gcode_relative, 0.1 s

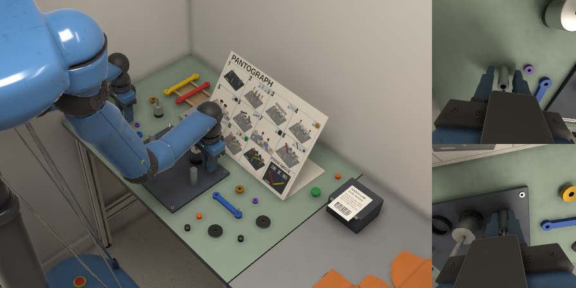R 510 -112 816, 0 0 -100, -1 -100 0, 17. L 457 269 806, 0 0 -100, -1 -100 0, 36. Base. Camera -290 -1011 2146, 47 51 -72, 74 -67 0

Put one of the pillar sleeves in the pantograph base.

T1 G91 G1 X0.0 Y0.0 Z0.0 A0.0 B0.0 C0.0 S30.2
T2 G91 G1 X0.0 Y0.0 Z0.0 A0.0 B0.0 C0.0 S0.4
